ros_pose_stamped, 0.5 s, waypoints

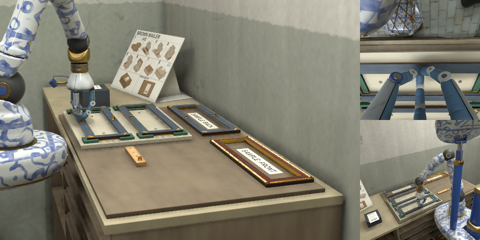R 303 217 66, 0 0 -100, 51 86 0, 0, tips 0 -7 147, 8 5 147, -7 4 148. Base. Camera 44 -1785 554, 28 93 -25, 96 -29 0
pose: {position: {x: 0.3035, y: 0.2166, z: 0.0663}, orientation: {x: -0.262, y: -0.965, z: 0.001, w: 0.002}}
gripper: {position: 0.0003}
thumb: {thumb_x: 0.0000, thumb_y: -0.0068, thumb_z: 0.1473}
index: {index_x: 0.0081, index_y: 0.0049, index_z: 0.1468}
middle: {middle_x: -0.0070, middle_y: 0.0042, middle_z: 0.1475}
base: {forward: 0.0000, left: 0.0000, turn_left: 0.000}

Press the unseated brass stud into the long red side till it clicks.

pose: {position: {x: 0.3025, y: 0.2166, z: 0.0472}, orientation: {x: -0.268, y: -0.963, z: -0.001, w: -0.001}}
gripper: {position: 0.0000}
thumb: {thumb_x: 0.0000, thumb_y: 0.0051, thumb_z: 0.1409}
index: {index_x: -0.0062, index_y: -0.0031, index_z: 0.1385}
middle: {middle_x: 0.0082, middle_y: -0.0046, middle_z: 0.1383}
base: {forward: 0.0000, left: 0.0001, turn_left: 0.000}
